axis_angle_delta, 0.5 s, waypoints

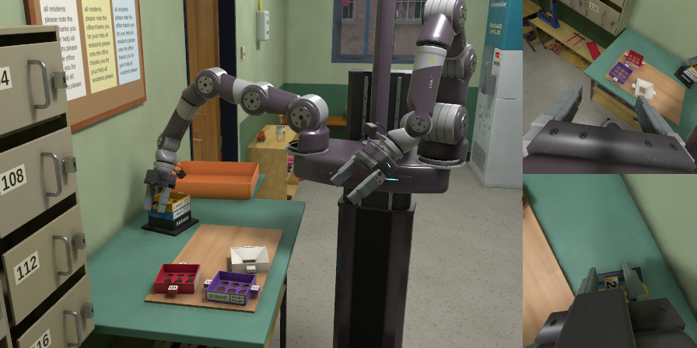R 134 -688 894, 43 -4 -90, -12 -99 -1, 47. L 336 -14 1110, 39 -64 -66, -82 -57 8, 94. Base. Camera 1483 212 1515, -89 -34 -30, -36 93 0

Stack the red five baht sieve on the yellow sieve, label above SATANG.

right position: 0.3 0.0 0.9; rotation: 0.18 0.89 -0.41 0.1
left position: 0.0 0.0 0.0
base: 0.0 0.0 0.0
